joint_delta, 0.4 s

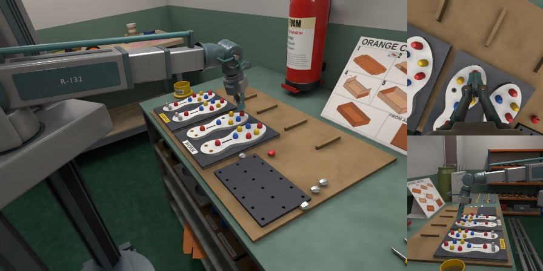R joints -57 83 90 90 8 -68 151, 399 599 79, 3 28 -96, 100 -10 0, 0. Torso joints 706. Base. Camera 740 -208 525, -46 70 -54, 87 47 -12

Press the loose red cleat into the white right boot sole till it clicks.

R475509530530419347545500 B500500500
